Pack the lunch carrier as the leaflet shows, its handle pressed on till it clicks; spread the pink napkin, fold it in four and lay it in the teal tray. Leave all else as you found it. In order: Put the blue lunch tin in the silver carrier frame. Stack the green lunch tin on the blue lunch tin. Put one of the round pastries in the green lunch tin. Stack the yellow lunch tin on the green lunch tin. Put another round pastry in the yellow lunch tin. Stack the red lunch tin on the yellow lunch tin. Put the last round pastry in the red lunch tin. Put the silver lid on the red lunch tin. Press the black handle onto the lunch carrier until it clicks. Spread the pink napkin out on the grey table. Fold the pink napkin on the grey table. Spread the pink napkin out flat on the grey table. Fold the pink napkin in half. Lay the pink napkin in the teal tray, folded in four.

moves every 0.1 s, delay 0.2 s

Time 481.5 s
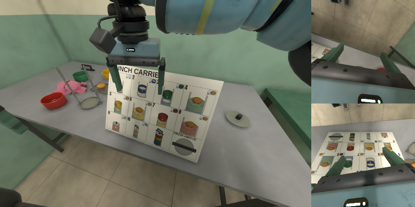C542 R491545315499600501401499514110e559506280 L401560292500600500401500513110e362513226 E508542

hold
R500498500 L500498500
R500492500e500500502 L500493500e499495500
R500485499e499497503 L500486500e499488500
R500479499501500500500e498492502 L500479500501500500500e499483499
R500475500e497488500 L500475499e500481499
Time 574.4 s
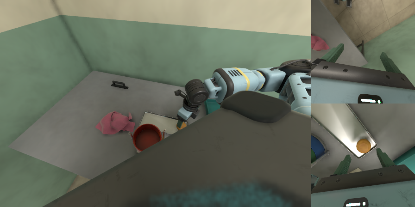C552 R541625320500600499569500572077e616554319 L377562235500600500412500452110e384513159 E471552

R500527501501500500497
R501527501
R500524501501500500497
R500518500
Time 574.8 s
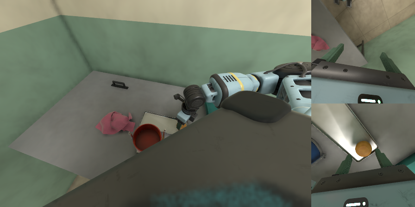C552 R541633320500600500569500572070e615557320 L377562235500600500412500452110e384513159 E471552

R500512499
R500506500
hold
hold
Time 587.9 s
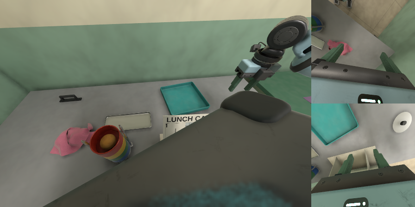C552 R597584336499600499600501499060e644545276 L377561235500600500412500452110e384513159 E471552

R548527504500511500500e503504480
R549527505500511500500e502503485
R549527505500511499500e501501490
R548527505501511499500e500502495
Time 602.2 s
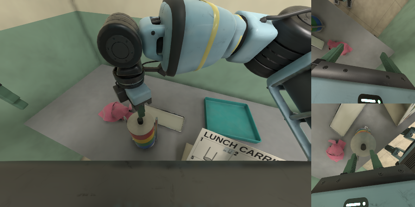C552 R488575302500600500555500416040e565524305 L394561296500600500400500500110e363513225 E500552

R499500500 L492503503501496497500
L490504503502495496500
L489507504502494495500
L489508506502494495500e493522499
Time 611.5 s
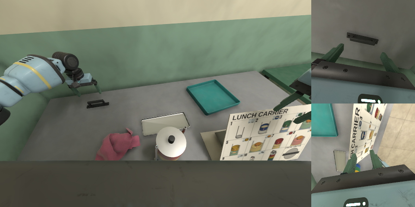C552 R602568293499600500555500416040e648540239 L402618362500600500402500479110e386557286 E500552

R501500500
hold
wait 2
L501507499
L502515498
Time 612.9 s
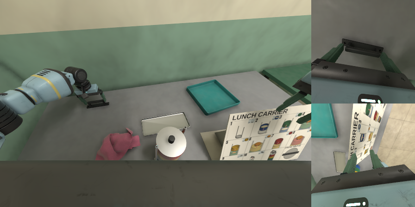C552 R604568293500600500555500416040e649541237 L403637360500600500402500478110e388565286 E500552

hold
L500500500499500500478
hold
hold
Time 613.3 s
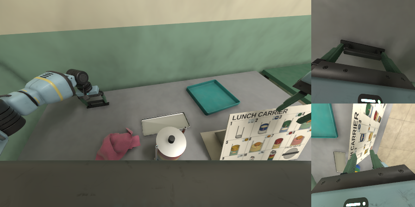C552 R604568294500600500555500416040e649541237 L403639360500600500402500478110e389566287 E500552

hold
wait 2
L502494499
L505487497
L513480491501499500500
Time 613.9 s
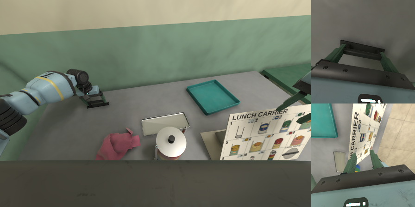C552 R604568293500600500555500416040e649541237 L404639360500600499402500478099e390566287 E500552

L522476485500498500500
L532474479500497500500e488488493
L540476475500497499500e490488494
L543477472500496499500
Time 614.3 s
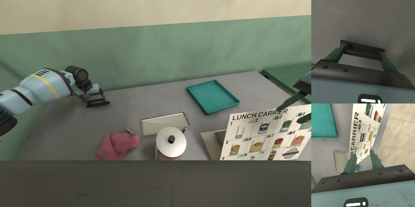C552 R604568293500600500555500416040e649541237 L409631357500600500403500477099e386563284 E500552

L543477471499496500500
L544477472499496500500
L544478472499496499500
L544478472499496499500
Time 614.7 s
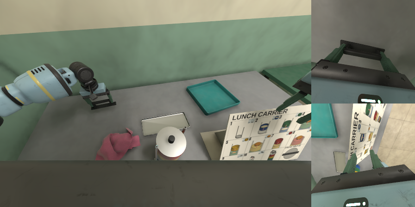C552 R604568294500600500555500416040e649541237 L426621345500600501404500472099e382559282 E500552

L543477472500496500500e509492510
L543477472500496500500e512491513
L544477472499497500500e516493515
L543477472499497500500e519494516
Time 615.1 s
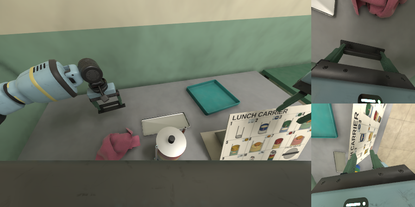C552 R604568293500600500555500416040e649541237 L445611333500600500406500466099e385556285 E500552

L543477472500496500500e522492517
L543478472500496499500e524492518
L543478472500496499500
L543477472499496500500
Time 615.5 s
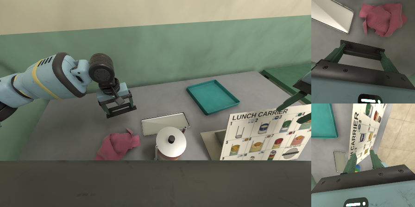C552 R604568294500600500555500416040e649541237 L464602321499600500408500461099e393553292 E500552

L543477472499496500500
L543477472500496500500
L543477472500496500500
L543478472500496500500e544480513
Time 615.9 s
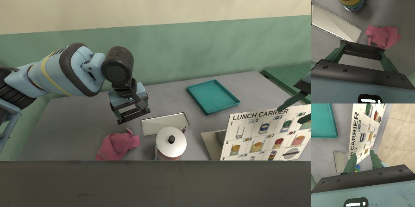C552 R604568293500600500555500416040e649540237 L482591309500600500410500455099e407549300 E500552

L542478473500496500500e542469509
L540479475500497500500e541468505
L535482477500497499500e537477502
L524487484
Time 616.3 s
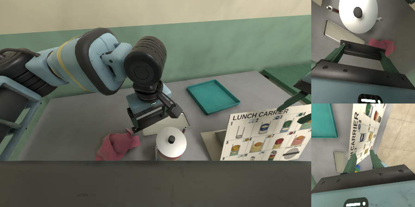C552 R604568293500600500555500416040e649540237 L501582297499600501413500450099e426539306 E500552

L515492490499499499500
L508495496499499500500
L503498498
hold
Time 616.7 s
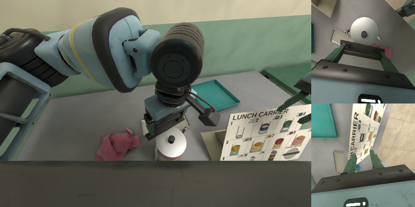C552 R604568293500600500555500416040e649540237 L512576290500600500415500448099e438532306 E500552

hold
hold
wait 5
L504501496
L507503492
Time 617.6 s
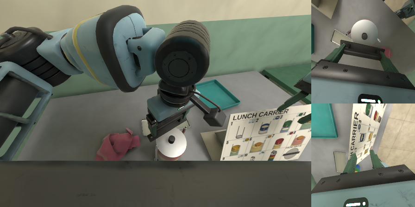C552 R604568293500600500555500416040e649540237 L513575289500600500415500447099e439532306 E500552

L509505489
L509505489500499500500
L506504492
L502503497
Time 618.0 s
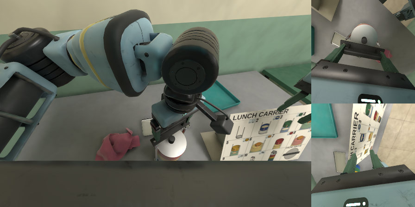C552 R604568293500600500555500416040e649540237 L516577286499600500415500447099e442532306 E500552

hold
L499501500
hold
hold
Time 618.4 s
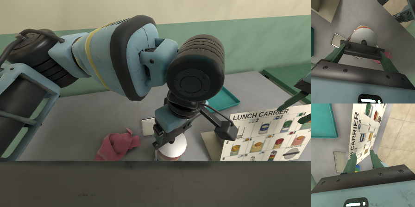C552 R604568293500600500555500416040e649540237 L517578284500600500416500446099e444533306 E500552

hold
L500502500
L500504500
L500506500
L500506500
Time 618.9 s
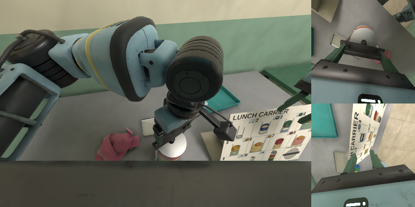C552 R604568293500600500555500416040e649540237 L517578284499600500416500446099e444533306 E500552

L501506500
L501505500
L500506500500500499500
L500506500
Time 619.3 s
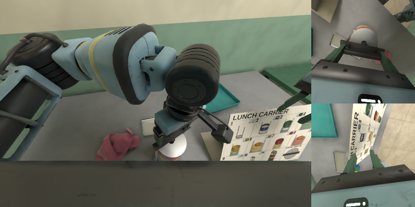C552 R604568293500600500555500416040e649540237 L517581284500600500416500446099e444534307 E500552

L500505499
L500500500
hold
hold
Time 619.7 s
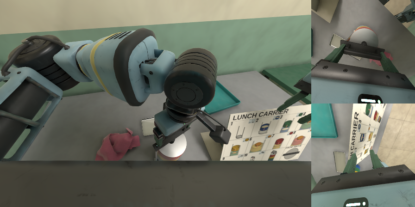C552 R604568293500600500555500416040e649540237 L517582284500600501416500446099e444535307 E500552

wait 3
L501502499500500500500
L501503499
L500505499
L500507500
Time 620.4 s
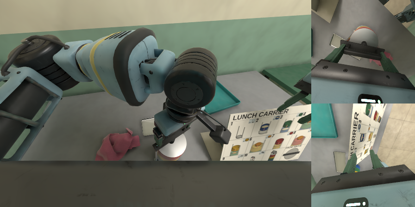C552 R604568293500600500555500416040e649540237 L517582284500600500416500446099e444535307 E500552

L500509500
L501510499
hold
hold
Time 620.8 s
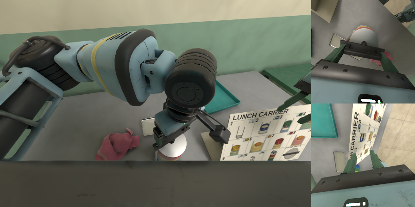C552 R604568293500600500555500416040e649541237 L517582285500600500416500446099e444536307 E500552

L500508499
L500505499
L501502499
L501499499
L501497499
L500495499
hold
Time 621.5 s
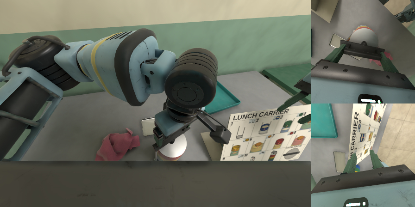C552 R604568293500600500555500416040e649540237 L517582284500600500416500446099e444535307 E500552

hold
hold
L500500500
hold
hold
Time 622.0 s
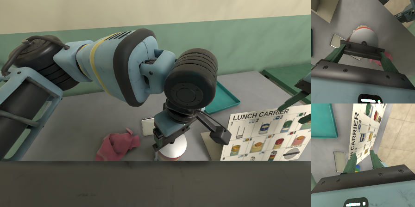C552 R604567293500600500555500416040e649540237 L517582284500600500416500446099e444535307 E500552

hold
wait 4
L500500500500500500511
hold
hold
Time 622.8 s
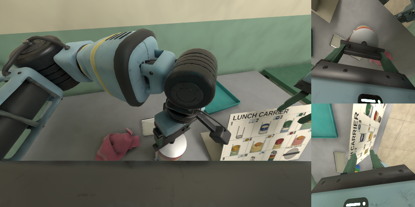C552 R604568293500600500555500416040e649540237 L517582284500600500416500446099e444536307 E500552

hold
hold
L500495500
L500487500
L500476500
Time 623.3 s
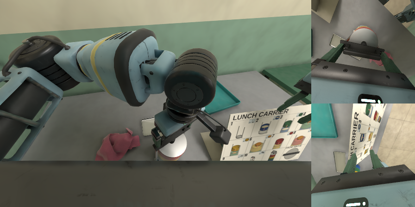C552 R604568293500600500555500416040e649540237 L517582284500600500416500446110e444536307 E500552

L500468500
L500467500e501475495
L500474500e499473494
L500484500e498479495
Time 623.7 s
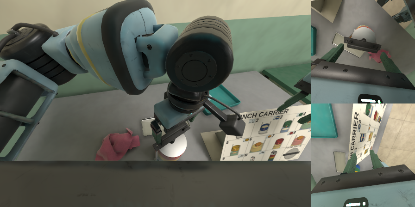C552 R604568293500600500555500416040e649540237 L517571284500600500416500446110e444531306 E500552

hold
hold
hold
L500500500
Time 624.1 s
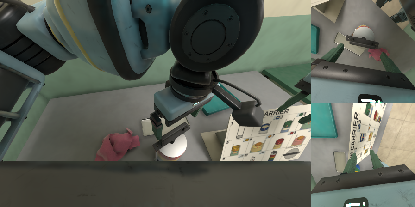C552 R604567293500600500555500416040e649540237 L517565284500600500416500446110e444522304 E500552

B500500503
B500499510
B500499521
B500499532
B500498542
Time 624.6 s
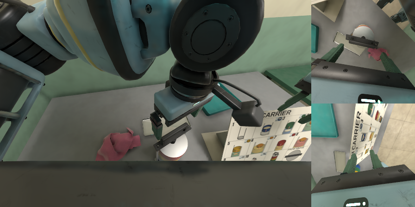C552 R604567293500600500555500416040e649540236 L517565284500600500416500446110e444522305 E500552

B499497551
B499497559
B500497565
B500497571
